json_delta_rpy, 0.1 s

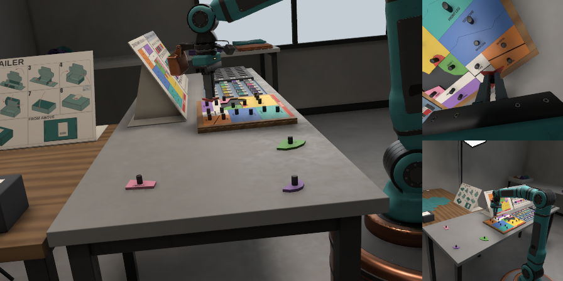R 650 8 89, 0 1 -100, 21 98 1, 11. Camera 378 1248 331, 21 -93 -30, -98 -19 -9

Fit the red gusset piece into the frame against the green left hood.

{"arm": {"position": {"x": -4.1, "y": -25.8, "z": -0.5}, "rotation": {"roll": -0.4, "pitch": 0.1, "yaw": -5.5}, "grip": 0.00}}
